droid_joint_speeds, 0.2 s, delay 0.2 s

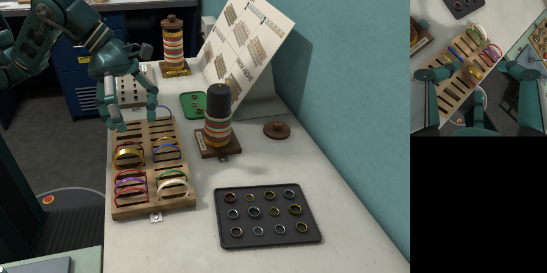R joints 27 4 131 14 -91 121, 423 -202 958, 17 -49 -86, -90 -44 7, 79, tips 0 -48 153, 41 24 152, -42 24 153. Torso joints 706. Base. Camera 536 -700 1325, 7 76 -64, 100 -8 1

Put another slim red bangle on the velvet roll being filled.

[-0.51, -0.39, -0.47, -0.86, 1.09, 0.08, 0.46, 0.000, 0.000, 0.000, 0.000, 0.000, 0.000, 0.000, 0.000, 0.000, 0.000, 0.000, 0.000, 0.00]
